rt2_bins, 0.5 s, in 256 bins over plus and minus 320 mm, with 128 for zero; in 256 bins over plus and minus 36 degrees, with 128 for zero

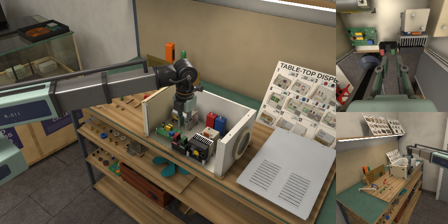R 627 -447 160, 0 0 -100, 1 -100 0, 20. Base. Camera -32 -926 829, 61 52 -60, 63 -77 -2

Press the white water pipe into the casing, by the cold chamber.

0 144 162 158 127 130 141 202 128 128 128
